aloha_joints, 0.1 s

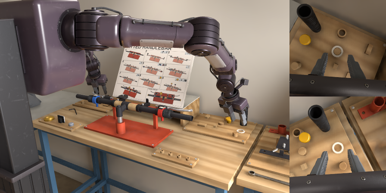R joints 82 64 -111 72 -39 -9 -60, 608 -505 61, 41 -16 -90, -35 -94 0, 44. L joints 93 41 -124 79 -44 -16 -31, 647 308 66, 41 15 -90, 34 -94 0, 44. Torso joints 811. Base. Camera -479 -784 545, 78 54 -32, 55 -83 -5
[1.615, 0.711, -2.170, 1.384, -0.768, -0.273, -0.543, 0.40, 1.435, 1.113, -1.929, 1.261, -0.688, -0.155, -1.045, 0.40, 0.811, 0.000, 0.000, 0.000]

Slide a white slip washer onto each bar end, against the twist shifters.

[1.613, 0.709, -2.169, 1.380, -0.768, -0.271, -0.543, 0.40, 1.426, 1.106, -1.928, 1.248, -0.677, -0.150, -1.046, 0.40, 0.811, 0.000, 0.000, 0.000]
